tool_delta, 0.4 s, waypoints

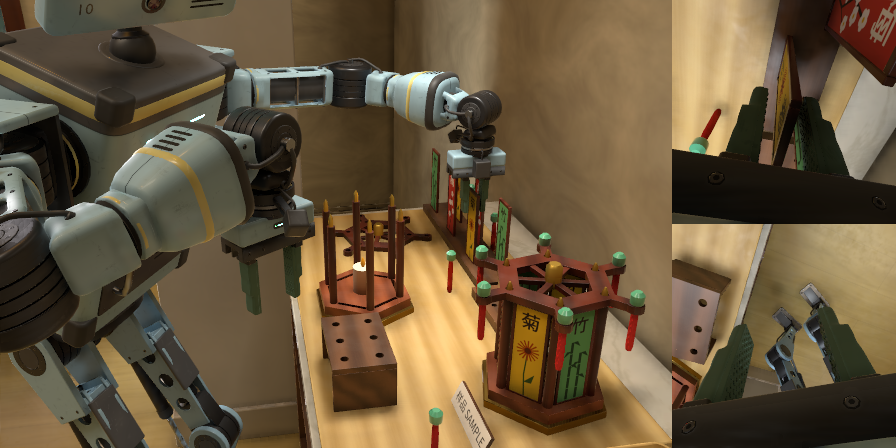R -93 417 729, 0 100 0, -75 0 -67, 52. L 277 528 1281, 0 100 0, 99 0 14, 26. Base. Camera 683, -1 40 92, 100 3 0

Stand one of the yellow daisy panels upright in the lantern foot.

R500500500500500500500 L500500500500500500474 B500500500
